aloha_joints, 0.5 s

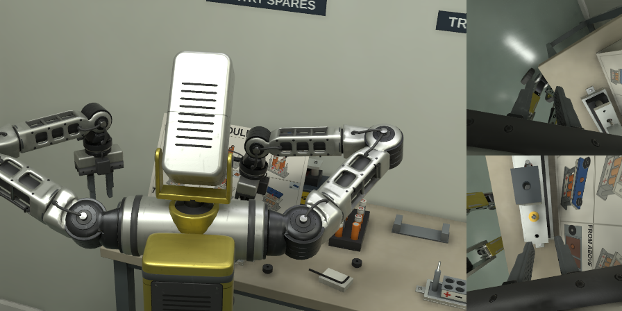R joints 118 43 -102 130 -73 74 4, 323 -98 122, 7 15 -99, 98 -18 4, 32. L joints 132 65 -115 124 -68 93 -98, 340 260 151, 0 0 -100, 46 -89 0, 32. Torso joints 357. Base. Camera -1213 -106 1078, 89 2 -46, 4 -100 3
[2.308, 1.138, -2.006, 2.156, -1.191, 1.617, -1.705, 0.29, 2.060, 0.752, -1.785, 2.261, -1.267, 1.293, 0.061, 0.29, 0.357, 0.000, 0.000, 0.000]

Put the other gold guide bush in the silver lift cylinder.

[2.306, 1.138, -2.007, 2.157, -1.194, 1.616, -1.704, 0.29, 2.075, 1.181, -1.788, 2.323, -1.306, 1.495, -0.623, 0.32, 0.358, 0.000, 0.000, 0.000]
